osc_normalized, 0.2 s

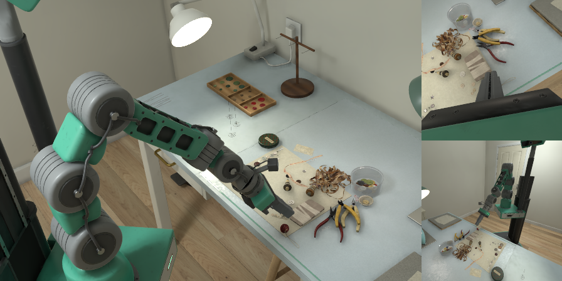R 449 309 78, 53 26 -81, 45 -89 0, 2. Camera 548 -755 1135, -20 77 -60, 98 18 -10

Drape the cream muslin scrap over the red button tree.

[0.000, 0.000, 0.000, 0.000, 0.000, 0.000, 1.00]
